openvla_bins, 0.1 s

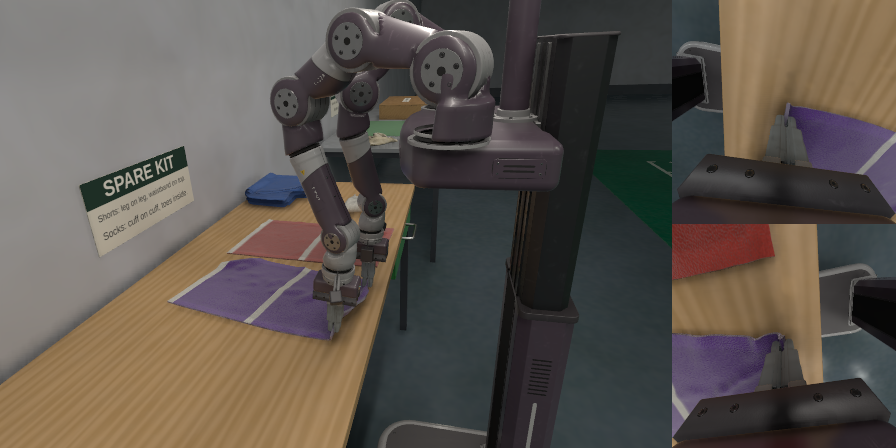R 87 155 1160, -2 93 37, 97 10 -22, 4. L -3 224 957, -5 90 43, -97 -15 19, 3. Base. Camera 1401, -5 -92 -38

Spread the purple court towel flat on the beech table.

125 124 127 128 128 128 6 127 124 126 127 128 127 6 128 128 128
